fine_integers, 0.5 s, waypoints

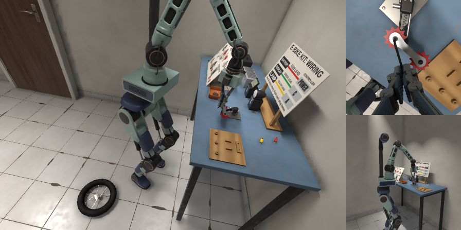R 408 79 129, 2 -5 -100, 98 -20 3, 3. Base. Camera 494 -710 662, -31 68 -66, 86 50 11
40827,7878,12938,23947,19538,-166,255,0,0,0

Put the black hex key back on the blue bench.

41005,8016,13695,23825,19620,-199,0,73,-42,-10
